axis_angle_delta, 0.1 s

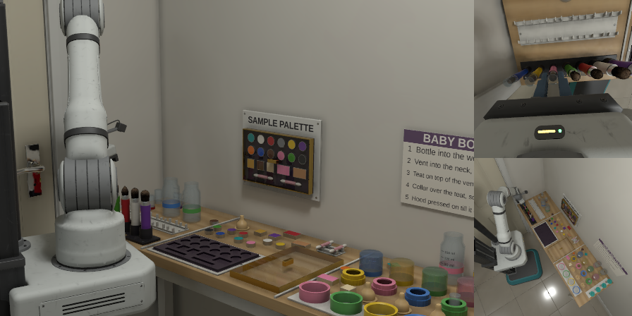R 261 480 125, 20 6 -98, 29 -96 0, 19. Base. Camera -371 -1378 613, 48 85 -21, 87 -50 0

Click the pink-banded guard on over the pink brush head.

position: 0.0 0.0 0.0; gripper: 3.0
